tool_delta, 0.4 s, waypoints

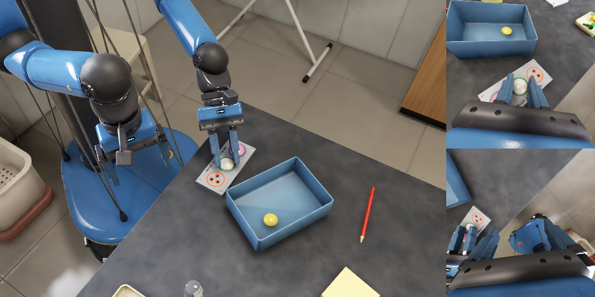R -163 632 439, 7 100 -6, -92 5 -39, 94. L 6 715 519, 15 66 -74, -98 0 -21, 31. Camera 1543, 0 79 61, 100 0 0

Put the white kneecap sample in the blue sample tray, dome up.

R500500500 L533497477501500499492
